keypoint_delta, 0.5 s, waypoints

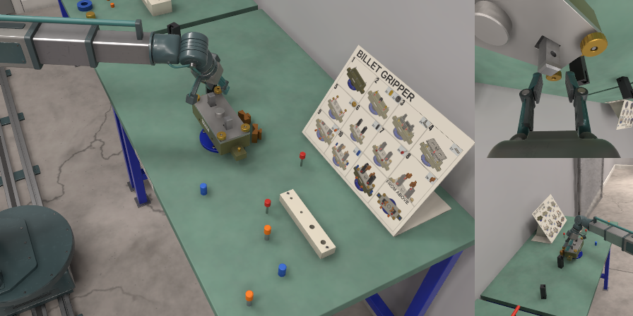R -54 907 1142, 23 86 46, -90 0 44, 38. Base. Camera 1027, 0 73 69, 100 0 0

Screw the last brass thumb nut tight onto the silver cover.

R501458502501497506494508486 B500500500
